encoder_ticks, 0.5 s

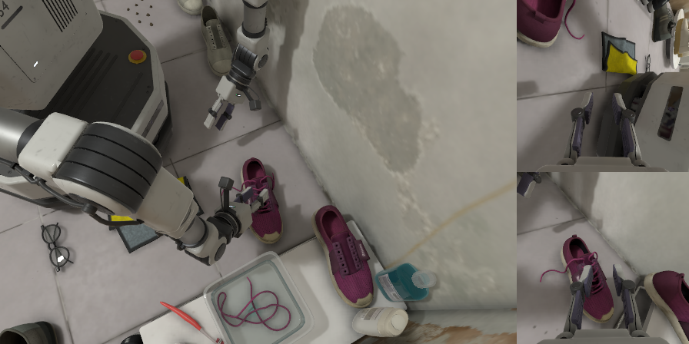R joints 100 1 89 99 -56 -18, 594 -80 163, 25 81 -52, 90 1 44, 34. L joints 106 -3 106 71 -46 -109, 414 90 148, -26 -66 -71, -54 -51 67, 32. Torso joints 30. Camera 648 -360 947, -8 40 -91, 95 32 5
3190,2062,3058,3171,1414,1842,34,3255,2016,3255,2859,1528,811,32,30

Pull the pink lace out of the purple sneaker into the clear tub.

3196,2046,3102,3294,1429,1989,34,3255,2016,3255,2859,1528,811,32,30
